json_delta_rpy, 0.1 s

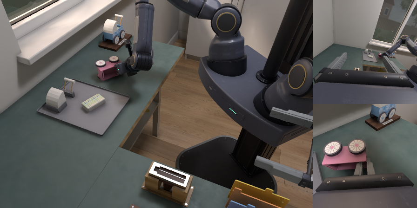R 418 -427 35, 12 -78 -61, -99 -15 0, 10. L 386 329 359, 57 -82 -7, -81 -57 15, 110. Camera 721 499 724, -34 -64 -69, -89 45 3

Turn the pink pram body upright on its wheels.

{"right": {"position": {"x": 0.4, "y": -0.1, "z": 5.0}, "grip": 0.00}}
